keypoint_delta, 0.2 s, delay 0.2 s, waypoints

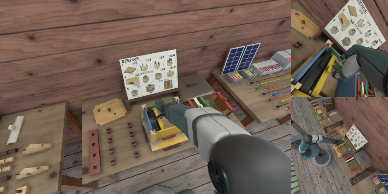R 84 663 385, 7 100 3, -23 -1 97, 25, tips 15 19 124, 15 74 126, 7 43 74. Base. Head 70 53. Camera 873, 0 80 61, 100 0 0

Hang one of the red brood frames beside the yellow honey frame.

R500500500500500500500500500t500500500i500501500m500500500 B522500497
